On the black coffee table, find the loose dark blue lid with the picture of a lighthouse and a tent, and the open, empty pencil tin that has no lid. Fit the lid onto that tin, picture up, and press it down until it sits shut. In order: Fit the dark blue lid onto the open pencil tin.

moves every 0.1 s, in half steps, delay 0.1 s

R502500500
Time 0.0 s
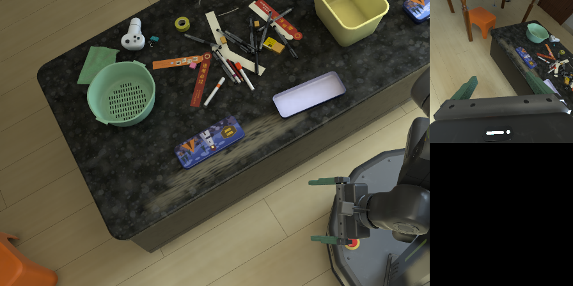C566 R512785327427565521502471596110e558657328

R502502500
R502510502e500512500
R500522502e502524502
R500534502e504534502
R502542500e498542498
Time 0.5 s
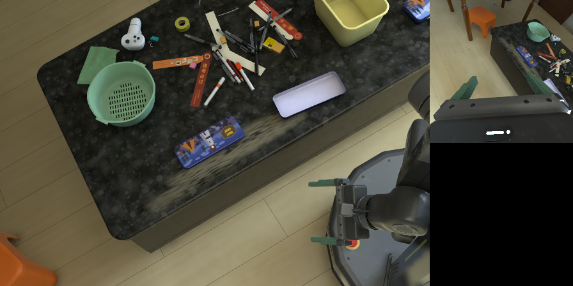C566 R512789327427565521502471596110e557660328

R502550500e487550492
R502550500e485550492
R500544502e494544497
R502540502e500542502
R502540502e500542500
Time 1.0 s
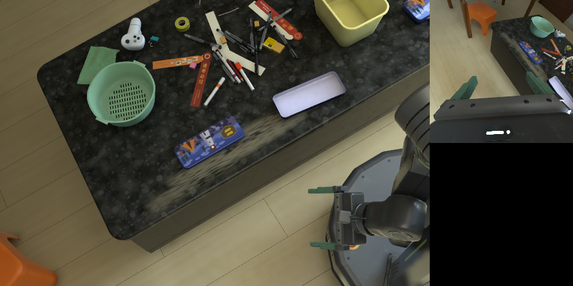C566 R512801327427565521502471596110e555672327

R502538500e504540500
R502538500e502540500
R502538500e502540500
R500540502e500540500
R500540500e500542500
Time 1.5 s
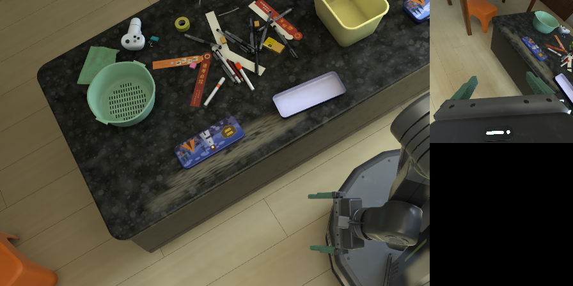C566 R512812327427565521502471596110e555683327

R502540500e500542500
R502538500e502540500
R502540502e500540500
R502538502e502540500
R502538502e502540500
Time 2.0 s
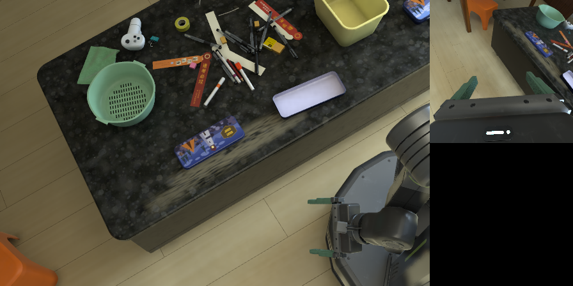C566 R512823327427565521502471596110e555694327

R500538500e502540500
R500534500e508536503
R502526500e519528508
R502512500e515516506
hold
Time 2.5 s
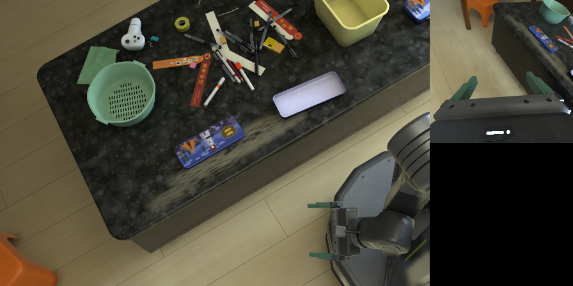C566 R512832327427565521502471596110e557704328

hold
R502502502
hold
hold
R500500500
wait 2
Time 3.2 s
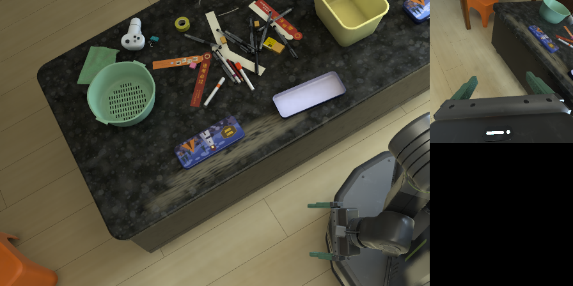C566 R512832327427565521502471596110e558705328

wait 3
R497500510500502498500
R490502521501504492500
R477504540502508486500
R467508559502510480500
R457510576499510474500
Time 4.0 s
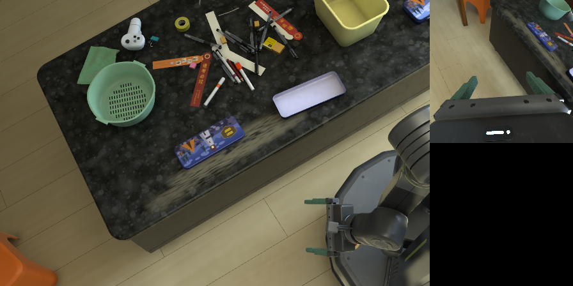C566 R510833331431569524503470595110e558704332

R450510585493510469500
R446510586489506473500
R444510584485500476500
R444510584482496480500
R447508578480492486500
